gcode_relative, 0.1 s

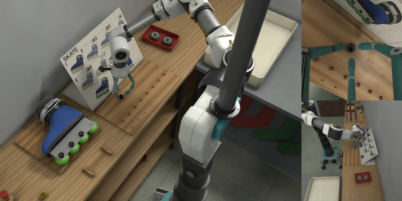R 511 -212 44, 0 0 -100, 11 -99 0, 33, tips 0 -23 200, 20 12 199, -20 11 199. Base. Camera -178 689 1487, 30 -52 -80, -84 -55 4

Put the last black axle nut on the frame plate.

G91 G1 X-0.1 Y0.3 Z-2.7 A0.0 B0.0 C0.0 S33.7
